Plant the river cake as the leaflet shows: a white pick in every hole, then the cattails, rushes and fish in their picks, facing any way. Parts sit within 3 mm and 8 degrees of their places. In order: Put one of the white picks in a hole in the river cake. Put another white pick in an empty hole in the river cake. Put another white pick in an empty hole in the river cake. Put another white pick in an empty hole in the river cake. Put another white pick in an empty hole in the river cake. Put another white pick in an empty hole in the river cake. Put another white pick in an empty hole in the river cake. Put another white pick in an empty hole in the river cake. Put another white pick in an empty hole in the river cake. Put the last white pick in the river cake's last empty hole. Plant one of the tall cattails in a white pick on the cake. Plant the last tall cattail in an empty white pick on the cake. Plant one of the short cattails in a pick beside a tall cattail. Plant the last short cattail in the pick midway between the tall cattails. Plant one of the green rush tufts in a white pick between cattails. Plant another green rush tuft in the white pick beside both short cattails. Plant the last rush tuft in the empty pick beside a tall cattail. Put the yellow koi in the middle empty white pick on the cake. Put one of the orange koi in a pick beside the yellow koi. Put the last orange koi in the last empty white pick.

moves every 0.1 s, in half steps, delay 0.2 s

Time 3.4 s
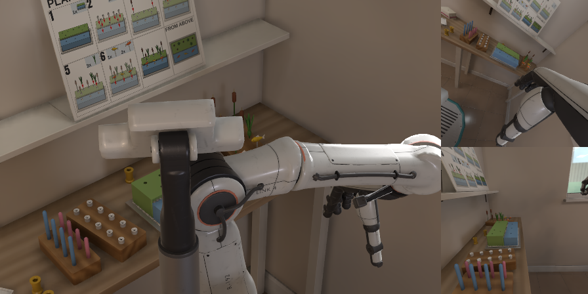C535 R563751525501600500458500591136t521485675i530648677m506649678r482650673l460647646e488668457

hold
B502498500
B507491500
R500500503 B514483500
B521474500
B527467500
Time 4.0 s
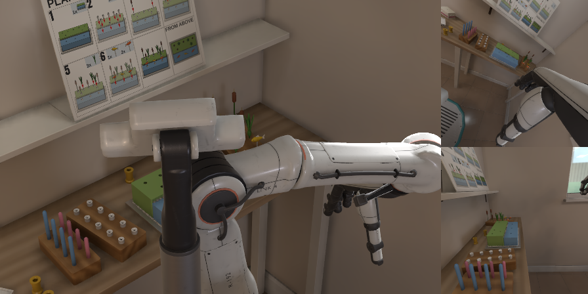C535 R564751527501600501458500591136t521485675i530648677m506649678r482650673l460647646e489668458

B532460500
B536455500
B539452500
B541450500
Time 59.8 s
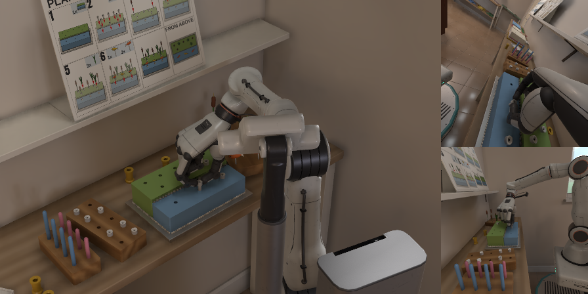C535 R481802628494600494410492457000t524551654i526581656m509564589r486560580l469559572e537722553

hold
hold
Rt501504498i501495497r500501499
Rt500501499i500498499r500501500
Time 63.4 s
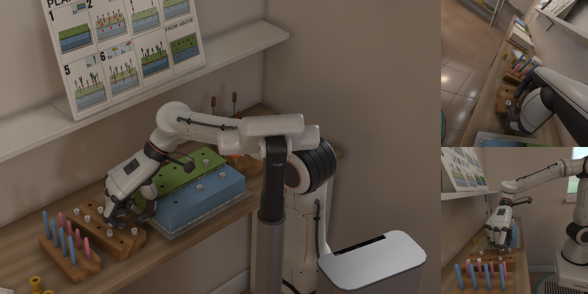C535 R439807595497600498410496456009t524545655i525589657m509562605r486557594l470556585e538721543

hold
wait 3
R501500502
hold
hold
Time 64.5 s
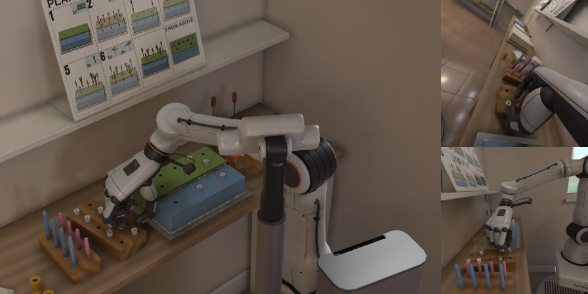C535 R438807595496600498410496456009t524545655i525589657m509562605r486557594l470556585e538721543

R505514496
hold
hold
hold
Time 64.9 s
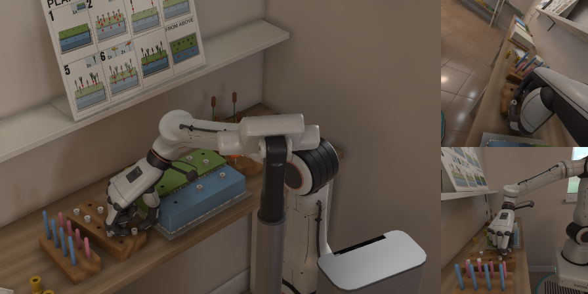C535 R440811593496600498410496456009t524545655i525589657m509562605r486557594l470556585e539721542

Rt500502500i500497500
Rt500504500i500495500
Rt500504500
Rt500504500i501495500
R503502500i501495500
Rt500503500i501495500
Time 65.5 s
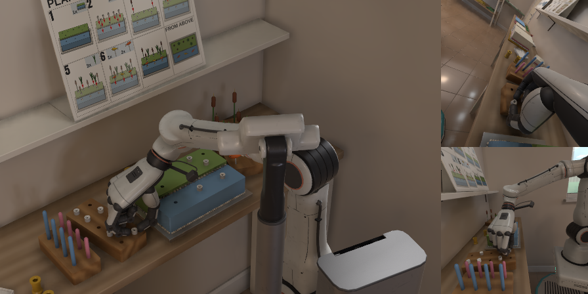C535 R440811593496600498410496456004t524549655i525585657m509562605r486557594l470556585e539721542

Rt500499499i500499499
Rt501502498i500497498m500500498r500500498l500500498
Rt501505497i501494497m500500495r500500496l500500496
Rt501506497i501494497r500500496l501500496
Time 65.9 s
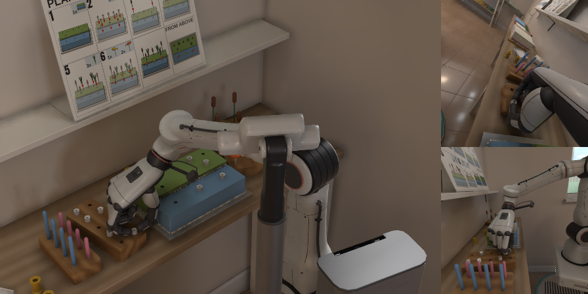C535 R440811593496600498410495456001t524550655i526582657m509562605r486557594l470556585e539721542

Rt501507498i501494498m500500495r500500496l501501496
Rm500500496r500500496l501501496
Rm500500496r500500496
R500500500m500500496r500501496l500501497
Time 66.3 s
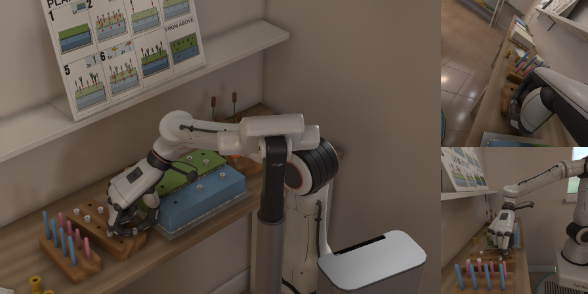C535 R440811593496600498410496456000t524550654i526581656m509562600r486557589l470556580e539721542

Rm500500496r500501496l500501497
Rm500500496r499501496l500501497
Rm500500496r499501496l500501497
hold
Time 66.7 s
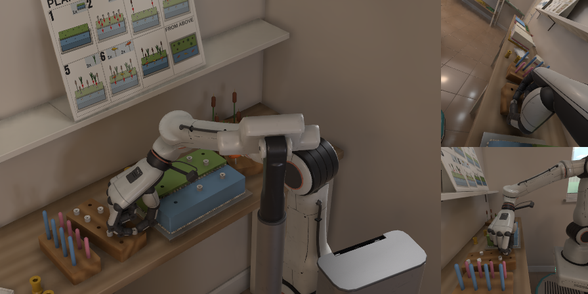C535 R440811593496600498410496456000t524551654i526581656m509562594r486557584l470558576e539721542

Rm500502498r500502498l500501498
R502496499
R503488500
R501474502i501494497m500501499r499502499
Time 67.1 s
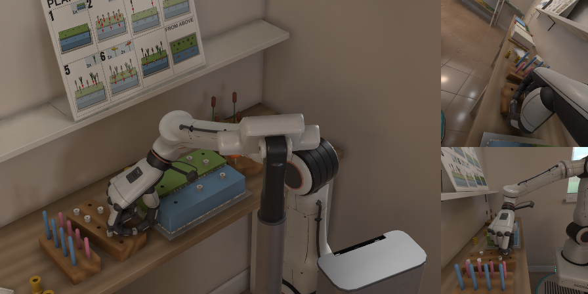C535 R440811593496600498410496456000t524551654i526581656m509563590r486559580l469559573e539721542

R501456502
R504444502
R516448513
R532462528
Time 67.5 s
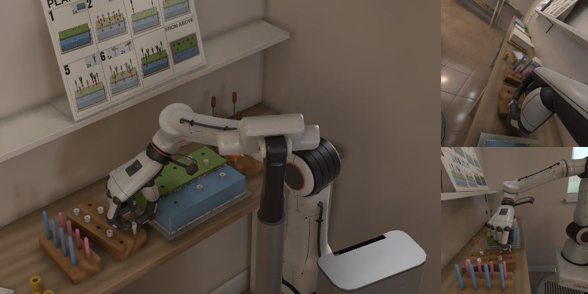C535 R440804593496600498410496456001t524551654i526581656m509565589r485561579l469559572e540721541

R548466543
R557466551
R564472556
R567480559
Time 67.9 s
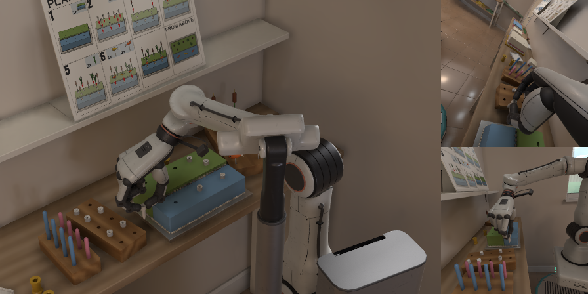C535 R447796600495600498410495456001t524551654i526581656m509565589r485561579l469559572e541721540

R559494552
R547504542
R533510529
R521510519
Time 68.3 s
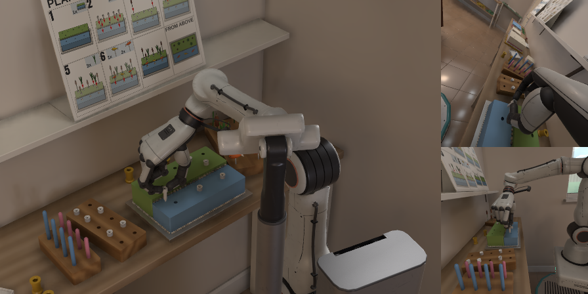C535 R460792612495600498410495456001t524551654i526581656m509565589r485561579l469559572e540721541

R511508509
R505502503
hold
hold
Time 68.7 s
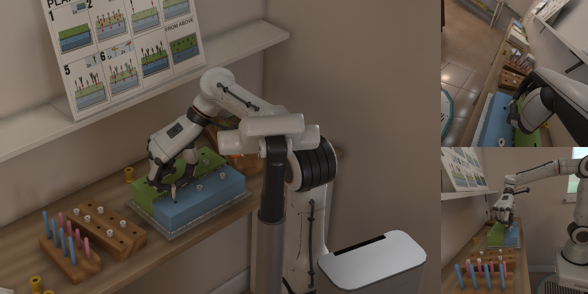C535 R464794615496600498410495456001t524551654i526581656m509565589r485561579l469559572e539721544

R506506498
R509514498498500501500
R507522499
R503526500498500501500
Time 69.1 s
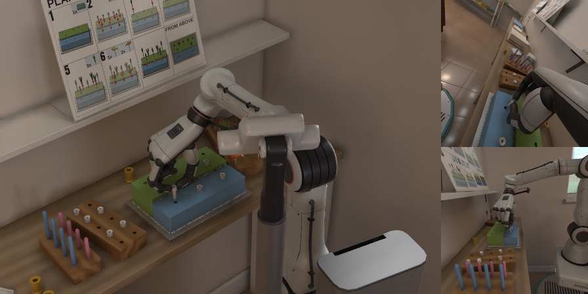C535 R465795615496600498410496456001t524551654i526581656m509565589r485561579l469559572e539721543

R502528499
R502526499
R502526499
R502522499
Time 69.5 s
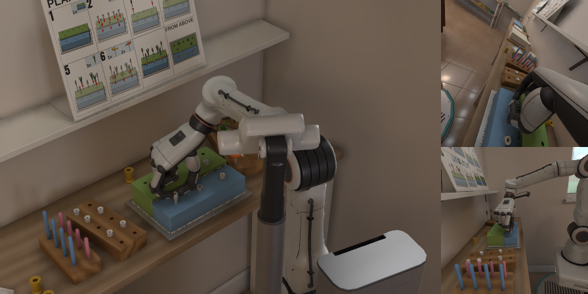C535 R465801615495600497410494456001t524551654i526581656m509565589r485561579l469559572e538721544

R502514499
hold
hold
Rt501505498i501495498
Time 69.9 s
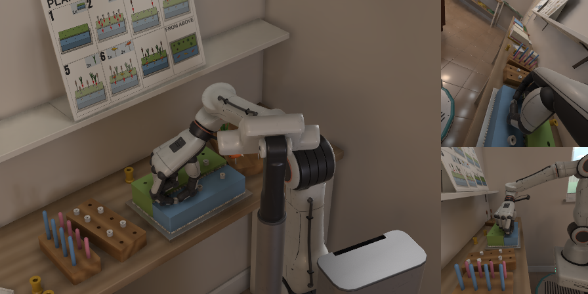C535 R465805615495600497410495456001t524551654i526581656m509565589r485561579l469559572e538721545

Rt500502499i500498499
Rt500499500i500501500
Rt500499500i500501500
Rt500498500i500502500
Rt500497500i500502500
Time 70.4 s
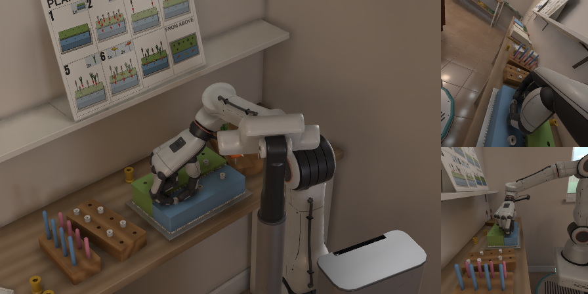C535 R465805615495600497410495456002t524550654i526582657m509565589r485561579l469559572e538721545

Rt500495500i499506500m500499502r500499502l500499502
Rm500499508
Rm500499508r500497508l501497507
Rm500500509r500498506l501498505
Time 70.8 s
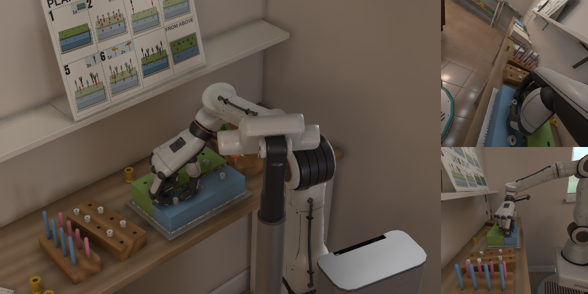C535 R465805615495600497410495456008t524546654i525587657m509564590r485560581l469559573e538721545

Rt500499501m500499508l501498508
R502496499t500499501m500498506r500500503
Rm500499505r500500503l501499505
Ri500499500r500500503
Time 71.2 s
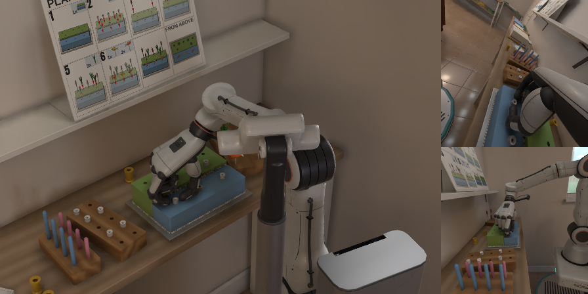C535 R465805615495600497410495456010t524544654i525589657m509562602r486558587l469556581e538721545

R501494502t500501500r500500503
R500486500r500500503
R495478497500502500500
R477476488498508501500r500500502
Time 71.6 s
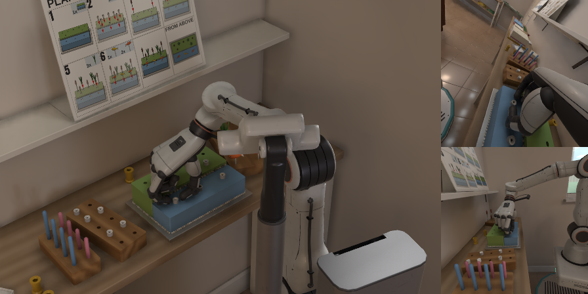C535 R465804615495600497410495456010t524544655i525589657m509562605r486558591l470555584e538721545

R459476480497516500500
R445484473497524500500
R437492467497528500500
R439500466497530500500
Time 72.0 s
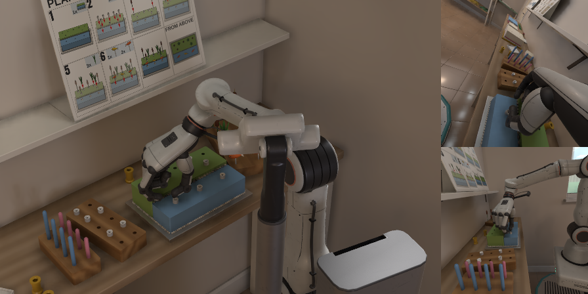C535 R459799612496600496407494464009t524544655i525588657m509562605r486557594l470555584e539721543

R440502467496534501500
R443506467496534501500
R443508467497532500500
R441512469498532501500
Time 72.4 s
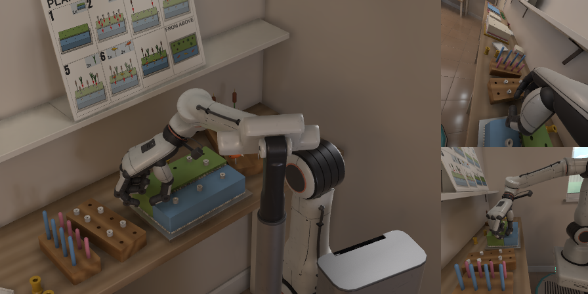C535 R445799605496600493401495487009t524545655i525588657m509562605r486557594l470555584e542721538

R441516469497532503500
R447520469497528503500
R454524474498522501500
R467520481500514503500
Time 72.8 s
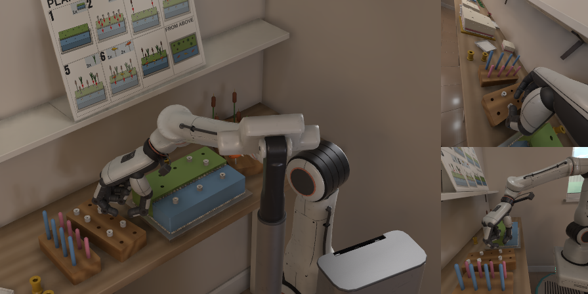C535 R432803598495599491401497511009t524545655i525588657m509562605r486557594l470555584e543721537

R478514487500508503500
R491508492
R499504498501502502500
hold
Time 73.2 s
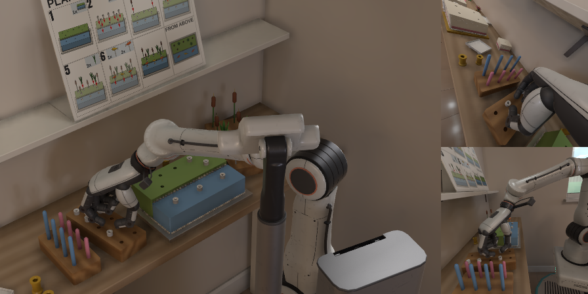C535 R425807594495599490402497520009t524545655i525588657m509562605r486558594l470555584e543721538

hold
R501510492
R501520483
R501522486
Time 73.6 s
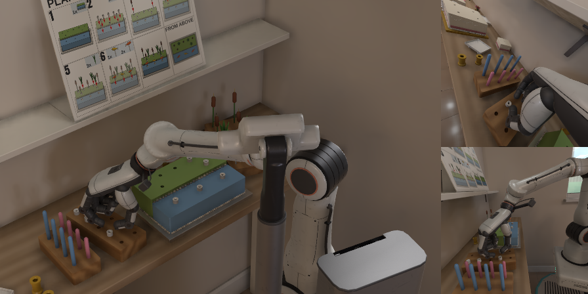C535 R425807594494599491402496521009t524545655i525588657m509562605r486557594l470555584e543721538

R502514496
R503506500
hold
hold
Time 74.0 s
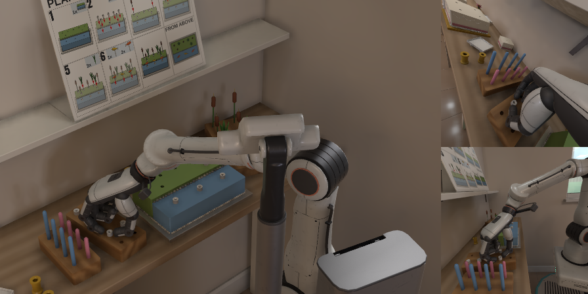C535 R425811591494599491402496521009t524545654i525588657m509562605r486557594l470555584e543721538

Rt500504501i501495500
hold
Rt500504500i501495500
Rt500503500i500495500
Ri500495500
Rt500498500i500499499
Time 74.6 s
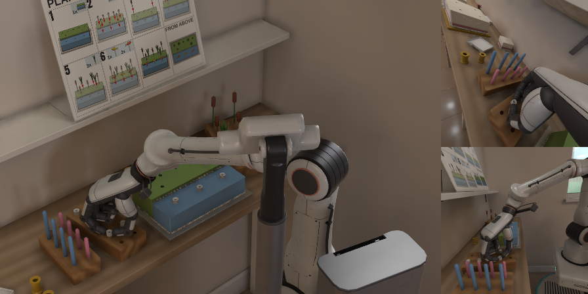C535 R425811591494599491402496521003t524549655i526584657m509562605r486557594l470555584e543721538

Rt500501499i500498498m499500499r500500499l500501499
Rt501504498i501495497m500500495r500500496l501501497
Rt501506498i501494497l501501496
Rm500500495r500500496l501501496
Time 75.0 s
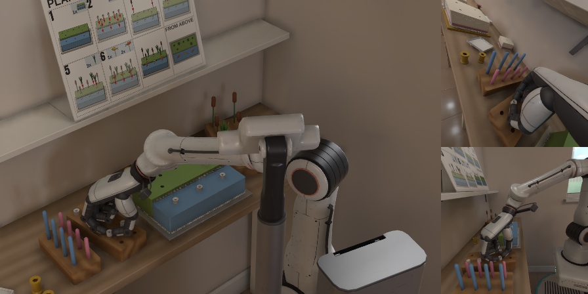C535 R425811591494599491402496521002t524549654i526582656m509562605r486558594l470555584e543721538

Rt501507498i501494498m500500495r500500496l501501496
R502492499r500501496
R500480500m500500496r500501496l501501497
R501462502i501493497m500500496r500501496l500501497
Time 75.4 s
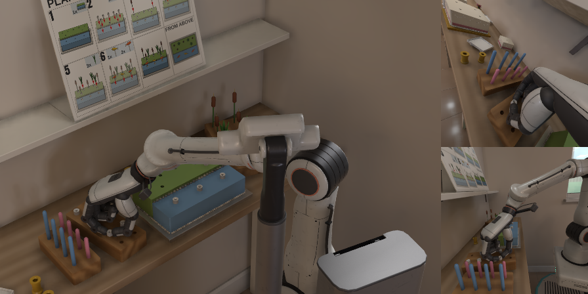C535 R425811592494599491402496521000t525550654i526580656m509562599r486558588l470557579e543721538

R501446502
R511442506m500500496r500501496l500501497
R526450517
R540456537m500501497r499501497l500501498
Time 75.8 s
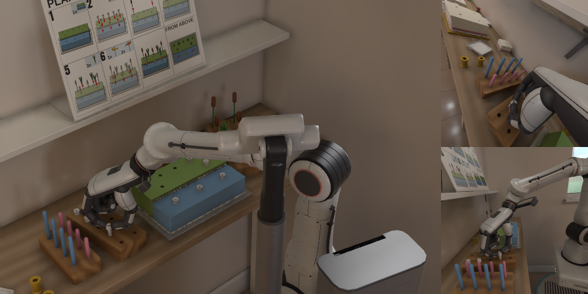C535 R425804592494599491402496521000t525550654i526580656m509562593r486558584l470558575e545721537

R548456556
R552462572m500502498r499502498l500501499
R552470582
R547478589
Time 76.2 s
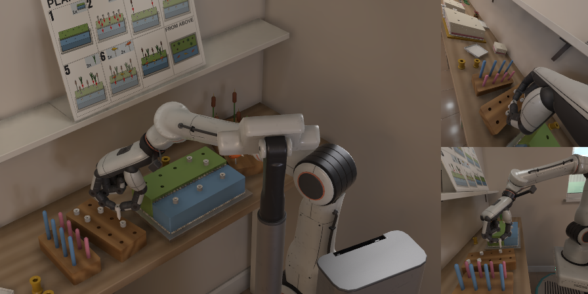C535 R432794599493599491402495521000t525550654i526580656m509563590r486559580l469559573e547721534

R544484591
R543492592
R543498592
R539504582
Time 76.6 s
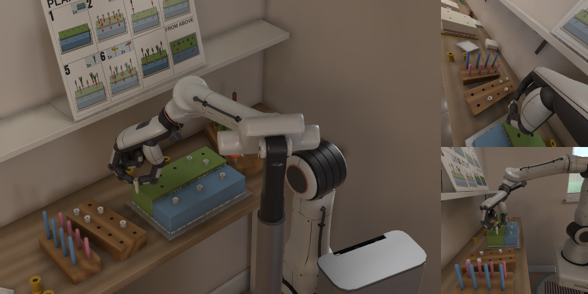C535 R442789617493599491402495521001t525550654i526580656m509564589r485561579l469560572e541721539

R536508569
R529510549
R522512534
R511508519
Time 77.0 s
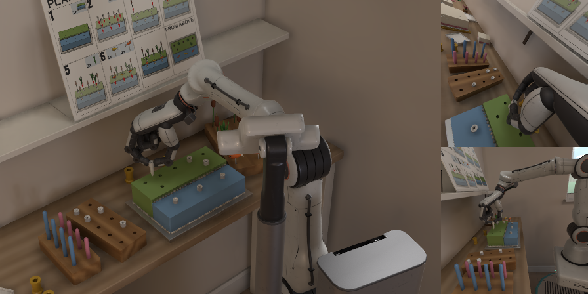C535 R450789635494599490402496521001t525550654i526580656m509564589r485561579l469560572e536722549

R507504508
hold
hold
hold
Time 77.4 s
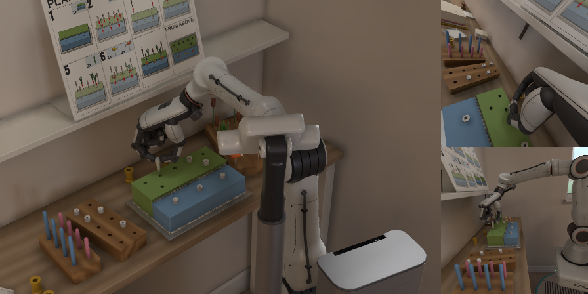C535 R453791641494599491402496521001t525550654i526580656m509564589r485561579l469560572e535722552

hold
hold
R500498497
hold
hold
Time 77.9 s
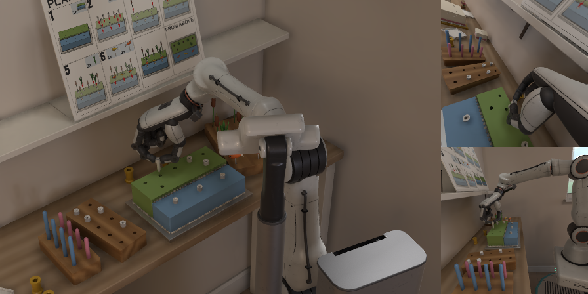C535 R453791641494599491402496521001t525550654i526580656m509564589r485561579l469560572e535722552

R502498499
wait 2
R507504499500500503500
R510512499500500506500
R507520499
R504526499498500501500
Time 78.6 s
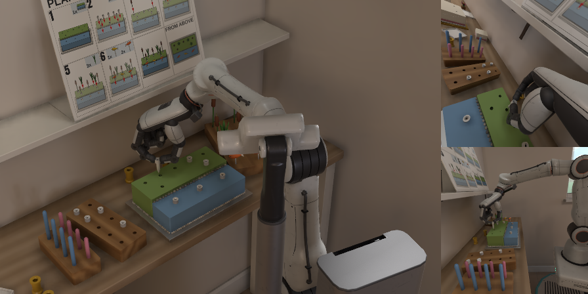C535 R454792640494599491402496521001t525550654i526580656m509564589r485561579l469560572e535722551

R502528499
R502528499
R502526499
R502522499
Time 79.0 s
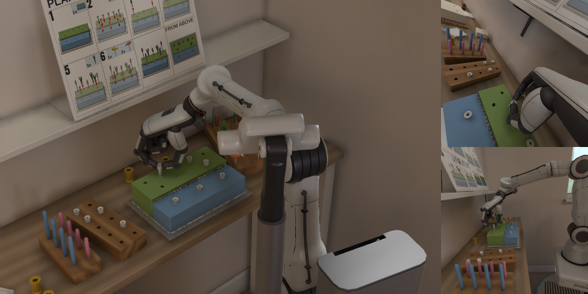C535 R454797640492599490402494521001t525550654i526580656m509564589r485561579l469560572e535722552

hold
R502502499
hold
hold
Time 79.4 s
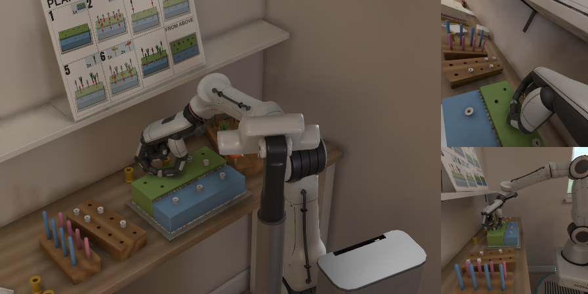C535 R454802640492599490402494521001t525550654i526580656m509564589r485561579l469560572e535722552

Rt500503499i500497499
Rt500501500i500499500
Rt500499500i500501500
Rt500498500i500502500
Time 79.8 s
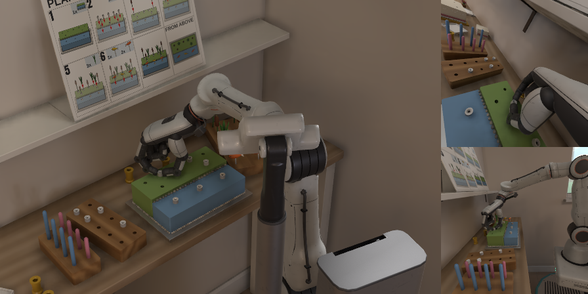C535 R454802640492599490402494521001t524550654i526580657m509564589r485561579l469560572e535722552

Rt500497499i500502499
Ri500502499
Rt500496500i499506499m500498506r500498505l501497503
Rt500498501i499505500m500497510l500498504
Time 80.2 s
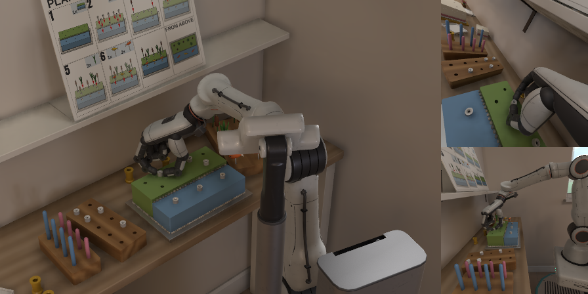C535 R454802640492599490402494521005t524547654i526583657m509564589r485561579l469560572e535722552

Rm500498512r501496506l501497508
Rm499500509r500499507l501499505
R503498500m500500503
R502496499m500500503r500500506l500500502
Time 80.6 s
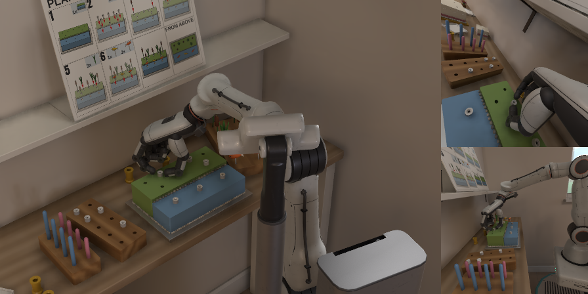C535 R454802640492599490402494521009t524545654i525588656m509561600r486557586l469557579e535722552

R502496499m500500503r500500503l500500502
R502496499r500500503l500500502
R500490500r500500502l501500502
R499480498l501500502
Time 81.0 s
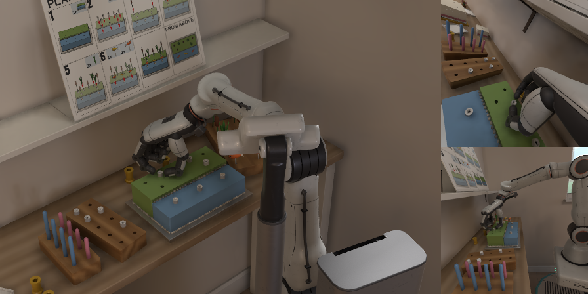C535 R454801640492599490402494521009t524545655i525588656m509561604r486557592l469556582e535722552

R489476491
R470478478502500499500l501499501
R449484465504500499500
R434490454507500499500
